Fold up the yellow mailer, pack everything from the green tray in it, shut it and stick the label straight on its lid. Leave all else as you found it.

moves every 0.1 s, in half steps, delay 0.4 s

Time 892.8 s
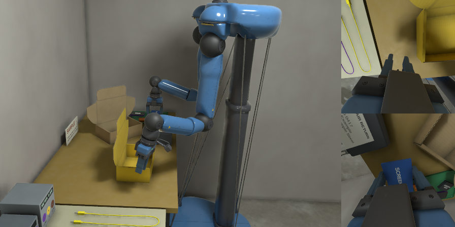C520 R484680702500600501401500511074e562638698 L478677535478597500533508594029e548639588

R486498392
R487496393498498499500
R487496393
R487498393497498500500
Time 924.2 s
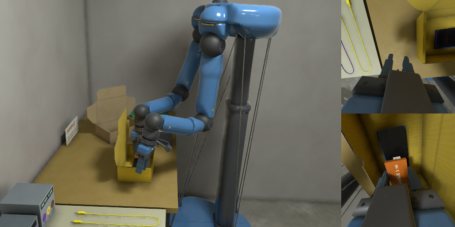C520 R473693600500600501400500505051e522626662 L478677535478597500533508594029e548639588

hold
hold
hold
hold
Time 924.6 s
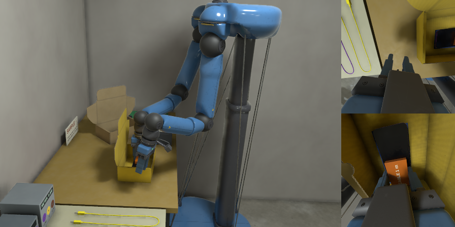C520 R473700600500600500400500505051e521625661 L478677535478597500533508594029e548639588

hold
R500456500
R500412503
R510404520
R522422544500502500504
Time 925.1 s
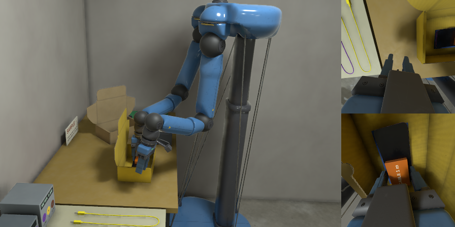C520 R473700600500600500400500505064e521625661 L478677535478597500533508594029e548639588

R536452569502506501500
R545480591503508500507
R546492599501508498500
R546494599500508500504
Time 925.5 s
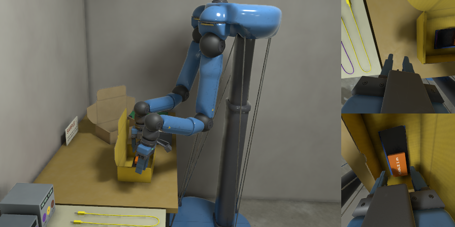C520 R473686601500600500400500505064e523627664 L478677535478597500533508594029e548639588

R542494601500508500500
R536494602501508498500
R528496606501510498500
R520496607501512498500
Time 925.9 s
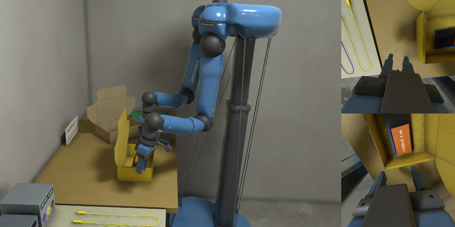C520 R482679619500600500400500510071e534635679 L478677535478597500533508594029e548639588

R513498607503514500503
R504498608502516501500
R497498608502516501500
R493500607503516500500
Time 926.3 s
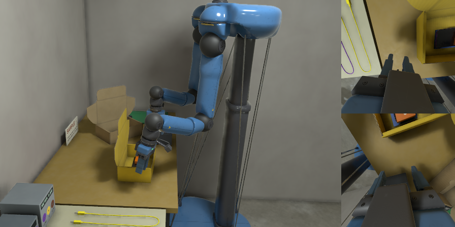C520 R489678642500600499401500516072e546639695 L478677535478597500533508594029e548639588

R490500607501516498500
R487498608500516500500
R487500608502516501500
R487500608503516500500
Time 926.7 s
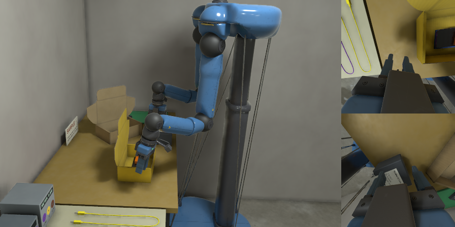C520 R490678665500600500404500527075e558638703 L478677535478597500533508594029e548639588

R489498609503516500500
R489498609502516501500
R486500606502516501500
R480500607503516500500
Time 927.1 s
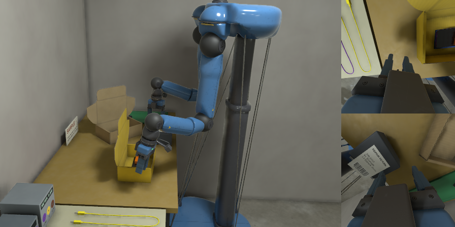C520 R488678689500600499408501539075e565638701 L478677535478597500533508594029e548639588

R471500606503516500500
R460498600503514500500
R444498593503512500500
R431498583503510500500
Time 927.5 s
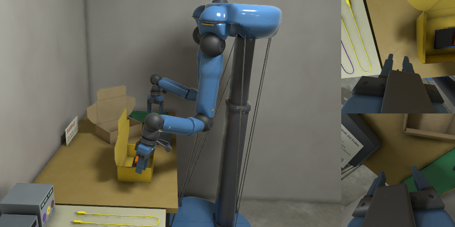C520 R484678715500600499414501551075e558638697 L478677535478597500533508594029e548639588

R421498573502508501500
R413498563502506501500
R407498555502504501500
R406498550500504500500
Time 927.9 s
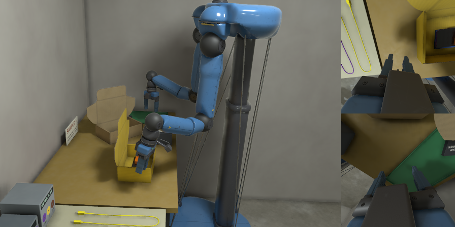C520 R476678734500600500419500559075e546639701 L478677535478597500533508594029e548639588

R404498548500504500500
R407502548502504501500
R420522540502504501500
R439540529
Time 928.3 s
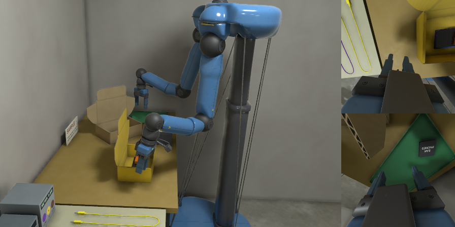C520 R457678748500600500422500563075e527635712 L478677535478597500533508594029e548639588

R466530515
R489508504
hold
hold
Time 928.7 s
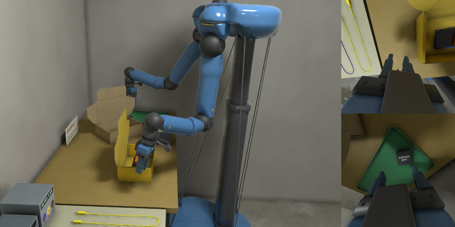C520 R437680758501600500424501565075e508625721 L478677535478597500533508594029e548639588

hold
hold
R500544500
R502584501500502500500
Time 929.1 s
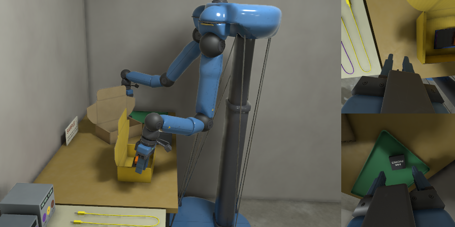C520 R433684760500600500424500565075e504622723 L478677535478597500533508594029e548639588

R502582501
R500560500
R501540498
R501524498500500500497
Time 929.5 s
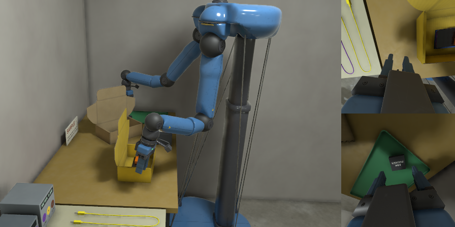C520 R433687760500600500424500565075e503622723 L478677535478597500533508594029e548639588

R500512500
R500506500
hold
R500500500500500503497
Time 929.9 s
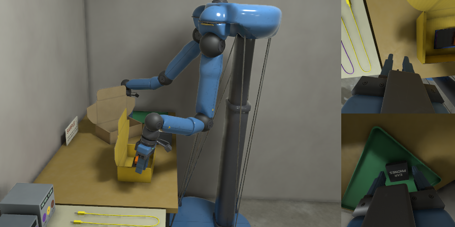C520 R433702760500600500425500566075e501619725 L478677535478597500533508594029e548639588

hold
R500498500500500500497
hold
R500500500500500500497
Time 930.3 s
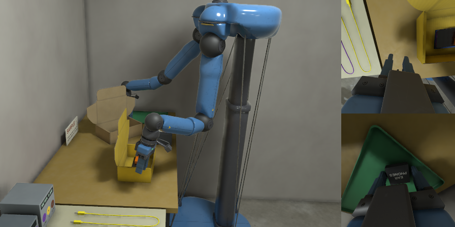C520 R433704760500600500425500566072e500618725 L478677535478597500533508594029e548639588

hold
R502500501500500500497
hold
R500498500500500500497
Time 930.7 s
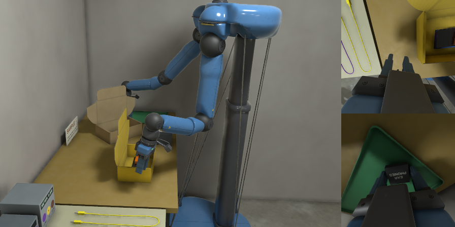C520 R433704760500600500425500566066e500619725 L478677535478597500533508594029e548639588

hold
R500500500500500500497
hold
R500498500
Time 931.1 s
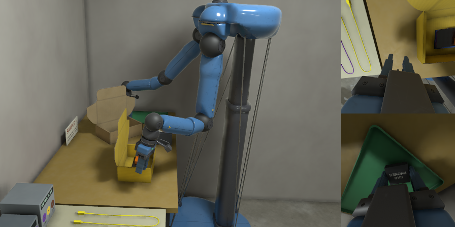C520 R433704760500600500425500566060e500619725 L478677535478597500533508594029e548639588

R500462500
R501418498
R516402492
R536404482500498500500
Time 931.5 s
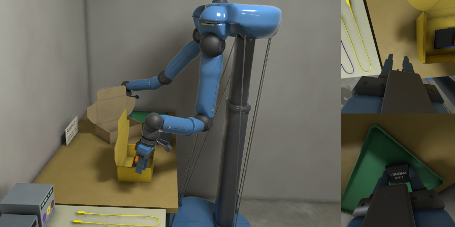C520 R433704760500600500425500566055e500619725 L478677535478597500533508594029e548639588

R561434468
R584468458498496499500
R596486452
R598492448500496497500
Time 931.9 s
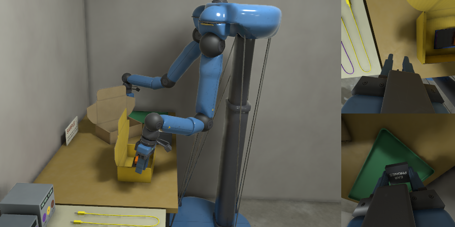C520 R435687759499600500424499566055e505623722 L478677535478597500533508594029e548639588

R598494446500496497500
R596494444500494500500
R589494437500492500500
R580496425498492499500
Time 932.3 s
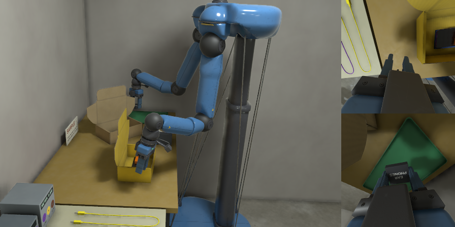C520 R453680750499600500423499564055e521632714 L478677535478597500533508594029e548639588

R566496415498490499500
R552498407498488499500
R538500399500486497500
R526500395500484500500
